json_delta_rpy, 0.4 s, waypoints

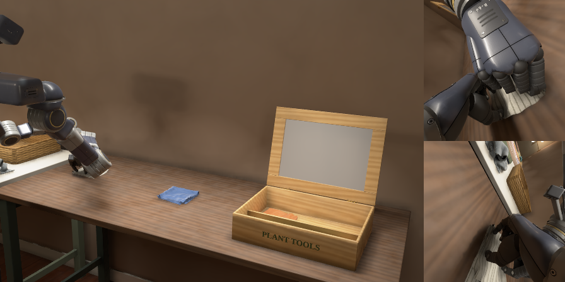R 548 101 837, 41 1 -91, -1 100 1, 27, tips 14 18 124, 15 76 125, 7 43 74, -10 40 66, -21 39 59. L 632 102 838, 23 -2 -97, 0 100 -2, 27, tips 15 -17 125, 15 -76 125, 6 -44 74, -10 -40 66, -21 -39 60. Base. Camera -992 -1399 1538, 86 44 -25, 46 -89 2

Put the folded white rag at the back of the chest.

{"right": {"position": {"x": 0.0, "y": -0.1, "z": -4.0}, "rotation": {"roll": 0.1, "pitch": 0.1, "yaw": 0.0}, "grip": 0.29, "thumb": {"thumb_x": 2.2, "thumb_y": -1.2, "thumb_z": 0.9}, "index": {"index_x": 0.0, "index_y": 0.1, "index_z": 0.0}, "middle": {"middle_x": 0.0, "middle_y": 0.0, "middle_z": 0.1}, "ring": {"ring_x": 0.0, "ring_y": -0.3, "ring_z": -0.5}, "little": {"little_x": 0.3, "little_y": 0.0, "little_z": 0.1}}, "left": {"position": {"x": 0.0, "y": 0.6, "z": -3.0}, "thumb": {"thumb_x": -0.1, "thumb_y": -0.5, "thumb_z": 0.0}, "index": {"index_x": 0.0, "index_y": 0.6, "index_z": 0.2}, "middle": {"middle_x": 0.0, "middle_y": -0.3, "middle_z": -0.3}, "ring": {"ring_x": 0.0, "ring_y": 0.0, "ring_z": 0.1}, "little": {"little_x": 0.4, "little_y": 0.0, "little_z": 0.1}}, "base": {"forward": 0.0, "left": 0.1, "turn_left": 0.0}}
